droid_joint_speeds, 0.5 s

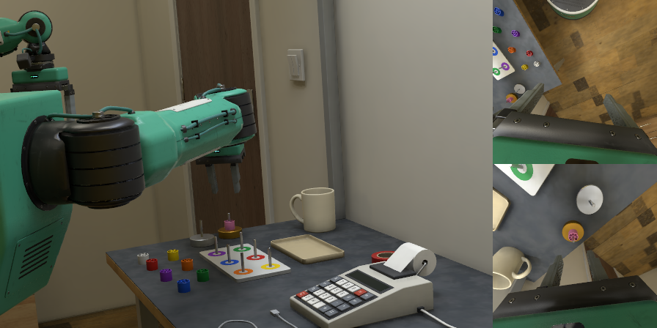R joints 92 13 -96 37 -91 74 -155, 870 -185 902, 26 0 -97, -1 100 0, 44. L joints 114 29 -94 86 -70 99 -122, 616 130 1101, 0 0 -100, 0 100 0, 110. Torso joints 547. Camera -977 -745 1278, 95 26 -17, 25 -97 -8

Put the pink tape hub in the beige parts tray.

[-0.10, -0.01, -0.02, -0.03, -0.03, -0.10, 0.00, 0.60, 0.00, 0.00, 0.00, 0.00, 0.00, 0.00, 0.00, 0.00, 0.000]
